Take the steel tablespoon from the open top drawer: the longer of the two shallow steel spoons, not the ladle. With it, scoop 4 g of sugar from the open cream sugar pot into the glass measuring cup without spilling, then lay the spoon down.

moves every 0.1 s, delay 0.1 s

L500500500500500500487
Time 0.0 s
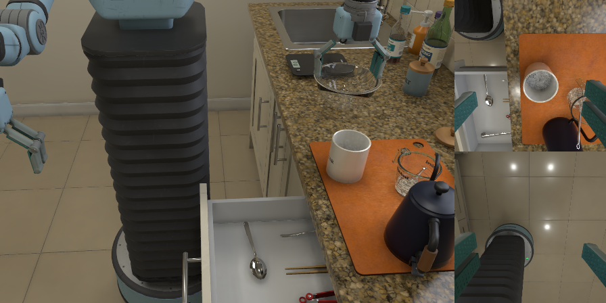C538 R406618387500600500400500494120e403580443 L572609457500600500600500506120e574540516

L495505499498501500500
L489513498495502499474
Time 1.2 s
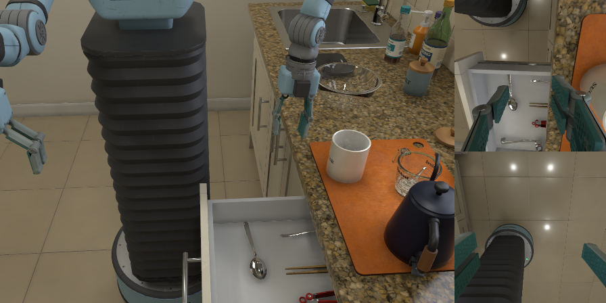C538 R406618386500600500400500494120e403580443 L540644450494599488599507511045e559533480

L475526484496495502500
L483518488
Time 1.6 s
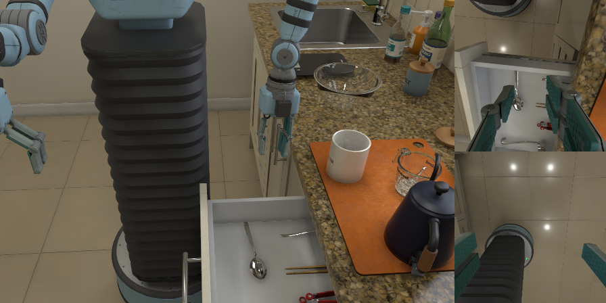C538 R406618386500600500400500494120e403580443 L532651445494599485599509515040e547537467

hold
hold
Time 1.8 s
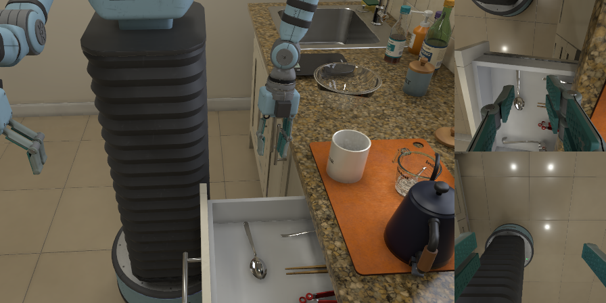C538 R406618386500600500400500494120e403579443 L532651445492599485598510515040e547537467

hold
R499500500
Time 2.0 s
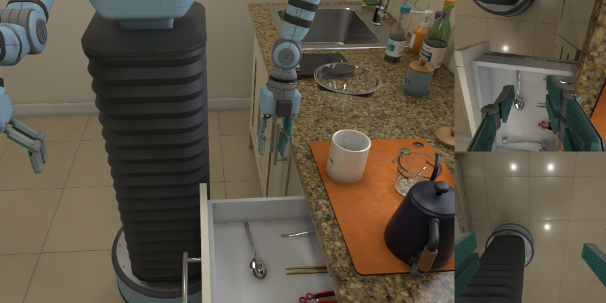C538 R406618387500600500400500494120e403579443 L533651446492599485598510515040e548537467

hold
L500499499
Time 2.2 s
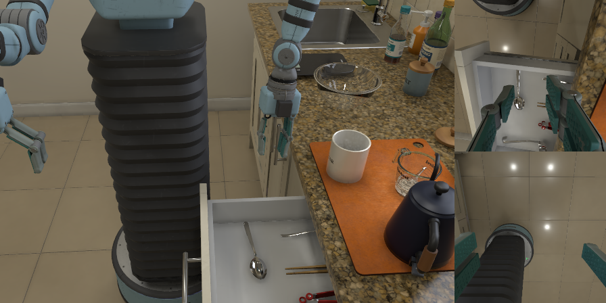C538 R406618386500600500400500494120e403580443 L532651445492599485598510515040e548537467

hold
hold
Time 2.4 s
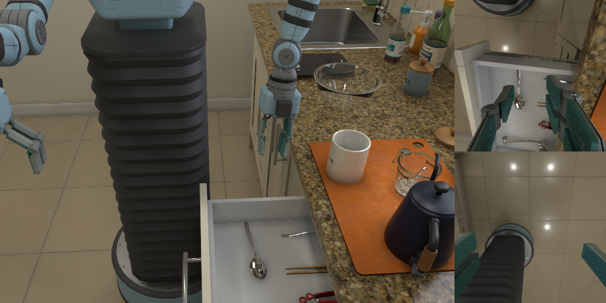C538 R406618386500600500400500494120e403580443 L532651445492599485598510515040e548537467

hold
hold
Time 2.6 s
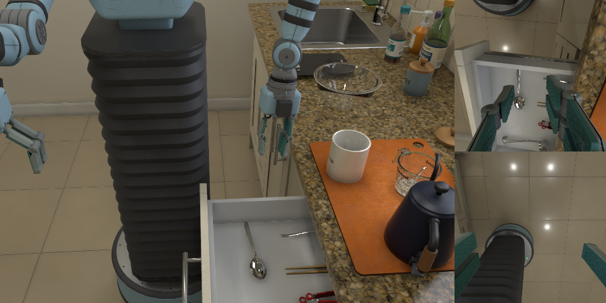C538 R406618387500600500400500494120e403579443 L533651445492599485598510515040e548537467

L502499501499500500500
L507498502498500500500
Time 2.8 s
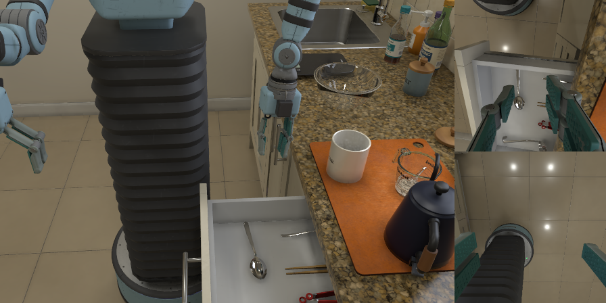C538 R406618386500600500400500494120e403579443 L533651445492598484598510515040e548537468

L512497503497500499500
L515497505495500499500
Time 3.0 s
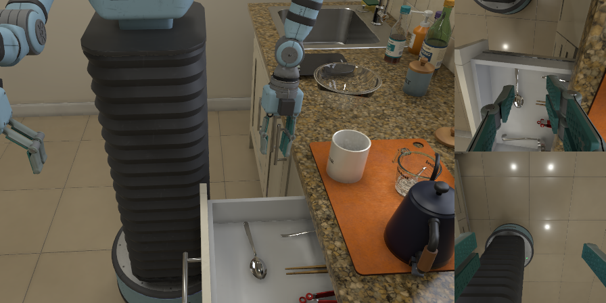C538 R406618386500600500400500494120e403579443 L535650446492598482598510514040e552537471

L518497507494500499500
L519497509493500499500
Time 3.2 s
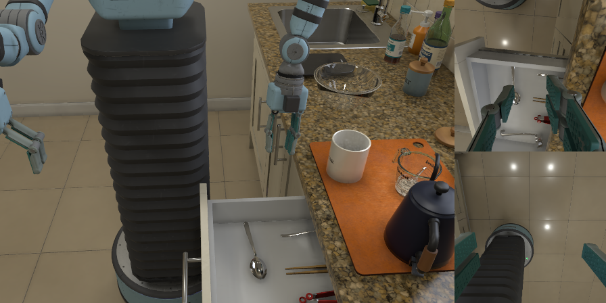C538 R406618386500600500400500494120e403579443 L539650447493597477598511514040e559538478

L518498511493500498500
L515499512492500498500
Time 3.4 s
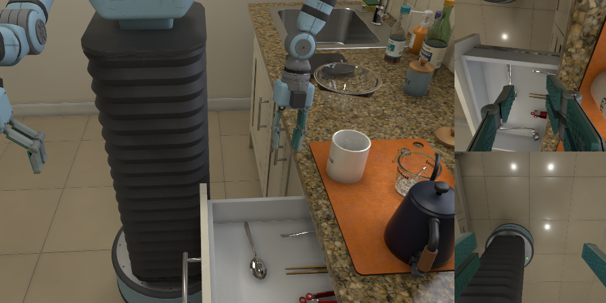C538 R406618387500600500400500494120e403579443 L543649449493596472599511513040e566541488

L511501512491500498500
L506502512491500498500
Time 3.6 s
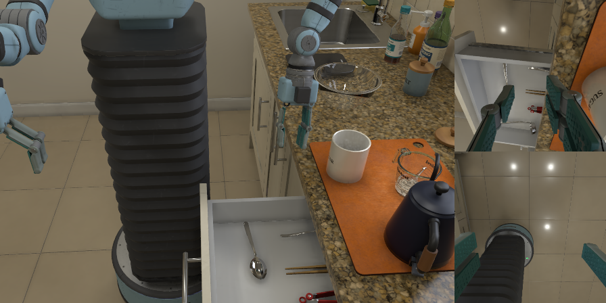C538 R406618387500600500400500494120e403579443 L545649452494594465599511512040e573548499

L501503511491500499500
L495504509491500499500e509550557
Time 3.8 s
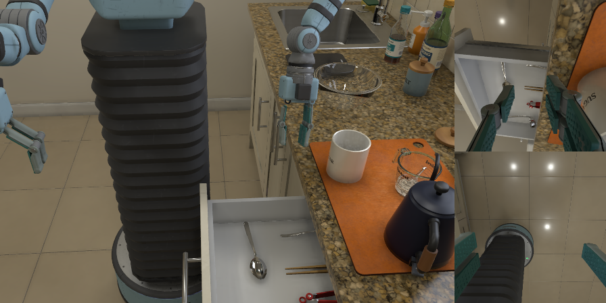C538 R406618387500600500400500494120e403579443 L546650454495591459599511511040e577557512

L489504507491500499500e500552550
L485503503491500500500e493553544
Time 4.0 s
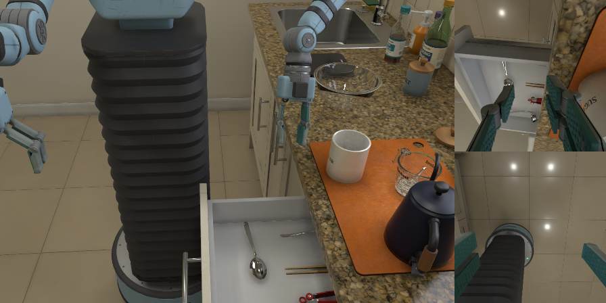C538 R406618387500600500400500494120e403579443 L544651456495588453599511510040e577567523

L482502500492499500500e485555541
L481501498493499500500e480552533
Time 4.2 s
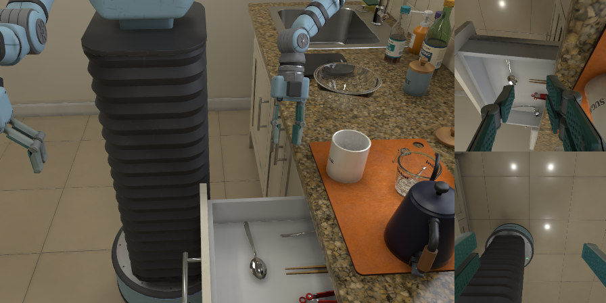C538 R406618387500600500400500494120e403579443 L540651456496585448599511510040e574579532

L481500497493500500500
L482499496494500501500
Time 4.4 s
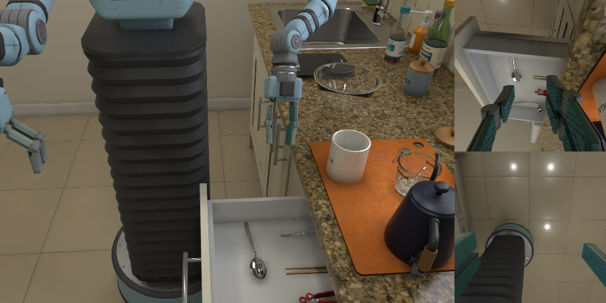C538 R406618387500600500400500494120e403579443 L536651455496583444599512510040e570589537

L485498496496499501500
L489498497497499501500
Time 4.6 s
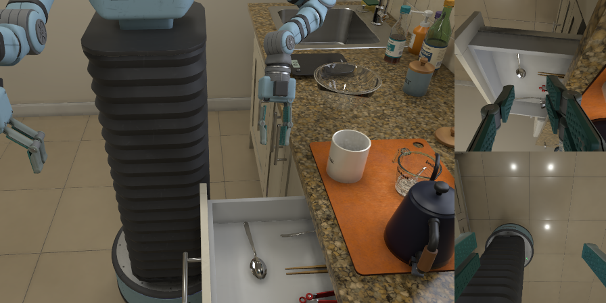C538 R406618387500600500400500494120e403579443 L533651454496581441599513510040e565597540

L492499498498500500500
hold
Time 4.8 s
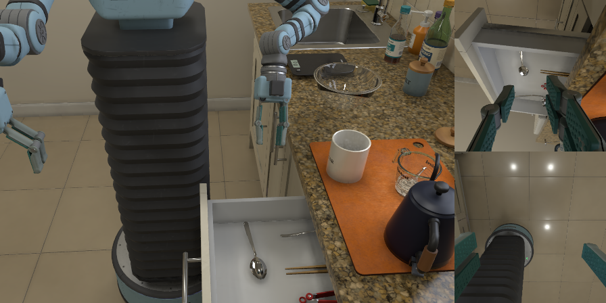C538 R406618387500600500400500494120e403580443 L531651454496580440599513510040e562601541

hold
hold
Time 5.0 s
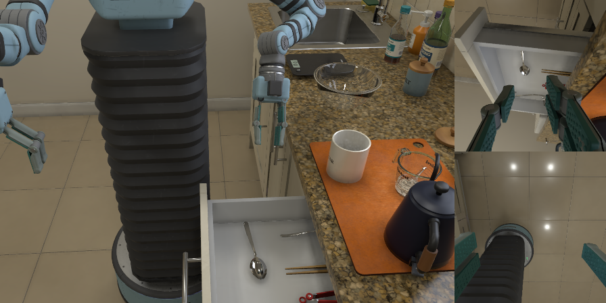C538 R406618387500600500400500494120e403580443 L531651454496580440599513510040e562601541

hold
hold
L500499501
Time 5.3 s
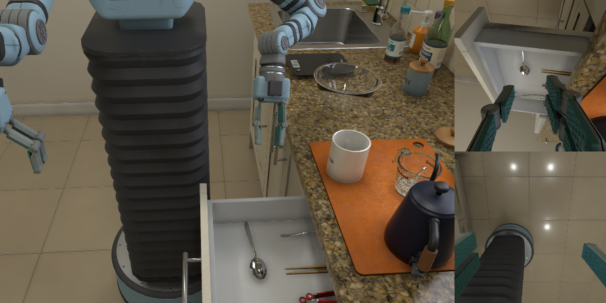C538 R406618387500600500400500494120e403580443 L531651454496580440599513510040e562601541

hold
hold
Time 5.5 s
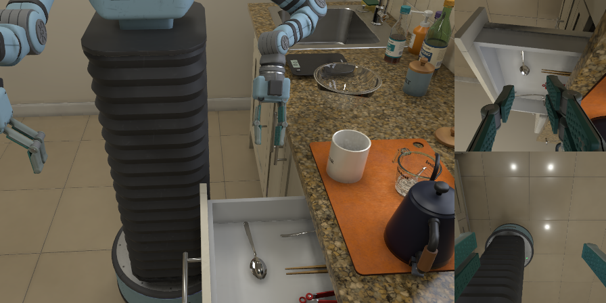C538 R406618387500600500400500494120e403580443 L531650454495580440599513510040e563600541

hold
L500504495501499500492
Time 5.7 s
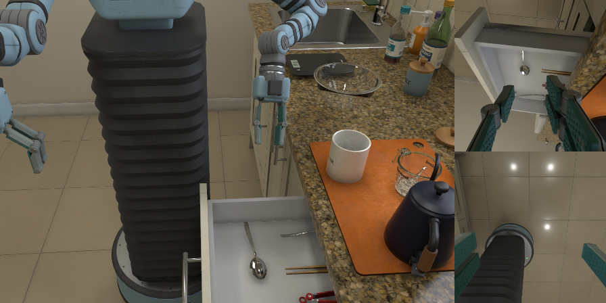C538 R406618387500600500400500494120e403580443 L531650454495580440599513510040e563600541

L500509488503499500500
L500515480506499499500
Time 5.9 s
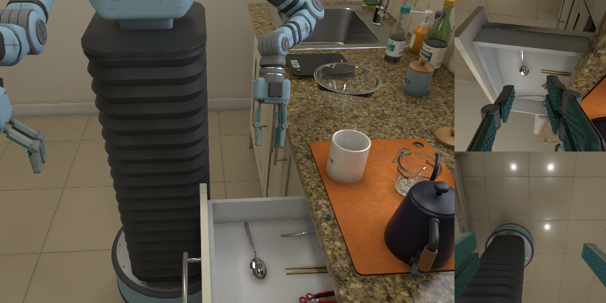C538 R406618387500600500400500494120e403580443 L531652452496581442599513511033e558607540

L499520471509499498500
L494525463513499497500
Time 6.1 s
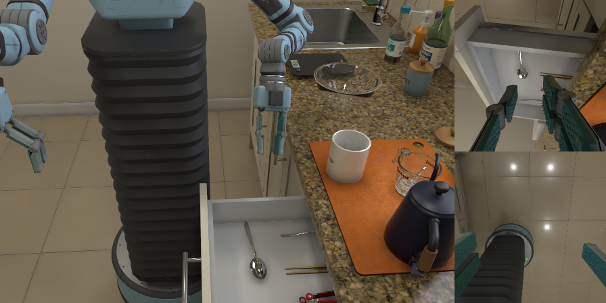C538 R406618387500600500400500494120e403580443 L531657446497585447599511512032e549618533

L489529458516500497500
L486532461517500497500
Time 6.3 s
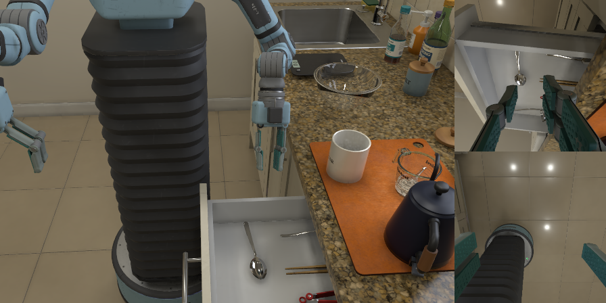C538 R406618387500600500400500494120e403580443 L529664437499590457599508513032e535628519

L488535469516500498500
L490537476515499499500
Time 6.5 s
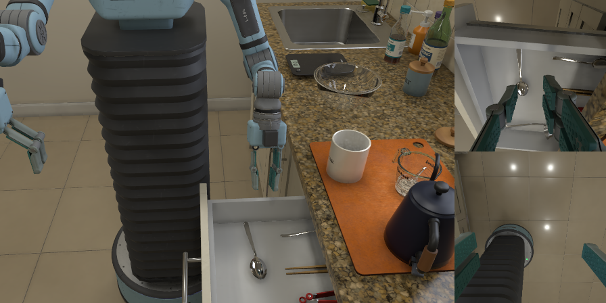C538 R406618386500600500400500494120e403580443 L527672429499595469599505513032e525630506

L491536481513499499500
L491533485511500499500
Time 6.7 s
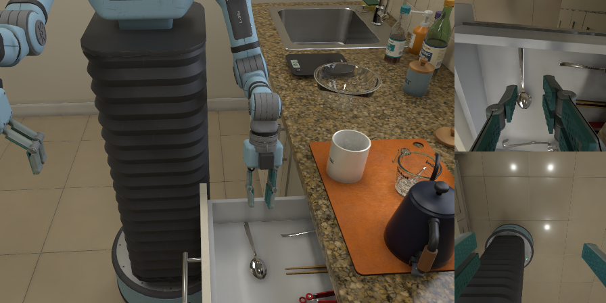C538 R406618386500600500400500494120e403580443 L524680424499598480599504514032e519628496

L492531487509500499500
L492528489507499499500
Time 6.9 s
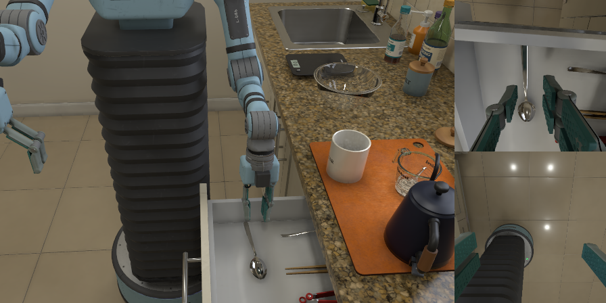C538 R406618387500600500400500494120e403580443 L522687421499599488599503514032e516625488

L493523491505499499500
L495518494504500498500
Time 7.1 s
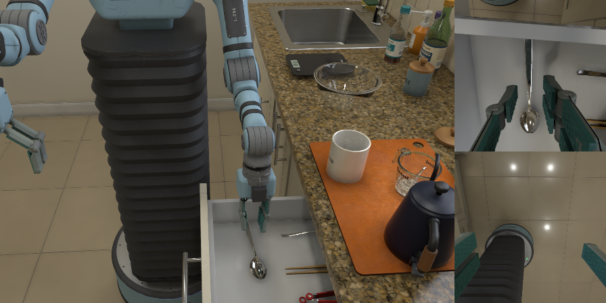C538 R406618386500600500400500494120e403580443 L520693419499600492599502514032e514622482

L498512496502500498500
L500506498
